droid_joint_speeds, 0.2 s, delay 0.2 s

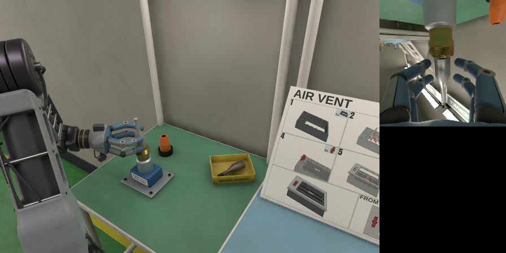R joints -59 23 125 -71 93 61, 708 184 180, 65 -75 -12, 76 65 2, 45, tips 18 -30 147, 18 31 146, -18 30 147, -18 -28 146. Torso joints 216. Camera 241 -374 684, 66 50 -55, 57 -82 -6

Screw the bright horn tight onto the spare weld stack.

[0.12, -0.49, 0.16, 0.05, -0.74, -0.51, 0.65, 0.000, 0.000, 0.000, 0.000, 0.000, 0.000, 0.000, 0.000, 0.000, 0.000, 0.000, 0.000, 0.000]
